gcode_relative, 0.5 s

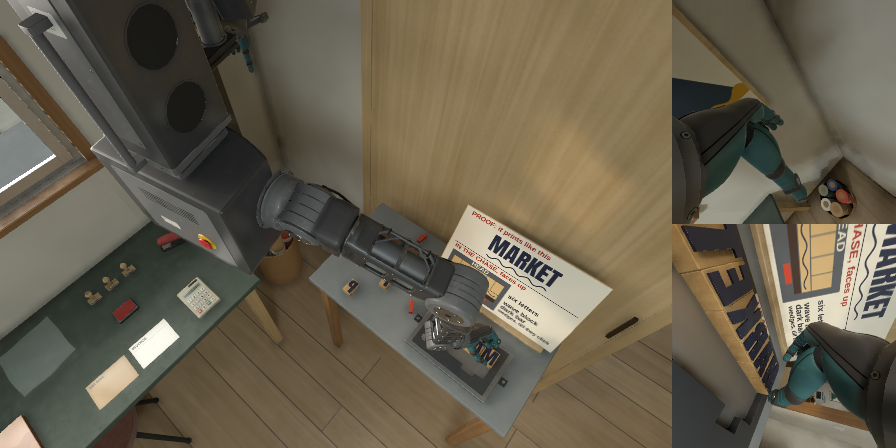R 168 -718 55, -15 -72 -67, 98 -20 -1, 35, tips 15 12 125, 15 81 126, 6 43 74, -10 40 66. L 496 301 526, 1 -1 -100, -49 -87 0, 96, tips 15 12 123, 21 -106 124, 4 -106 125, -13 -107 122. Base. Camera -300 -553 1300, 44 32 -84, 50 -86 -6

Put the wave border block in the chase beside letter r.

T1 G91 G1 X43.8 Y99.4 Z24.2 A-0.5 B-0.7 C1.2 S24.6
T1 M100 (thumb) 0.1 7.0 -0.3
T1 M100 (index) 0.0 -6.3 -0.3
T1 M100 (middle) 0.0 -0.4 1.1
T1 M100 (ring) 0.0 -1.0 -0.1
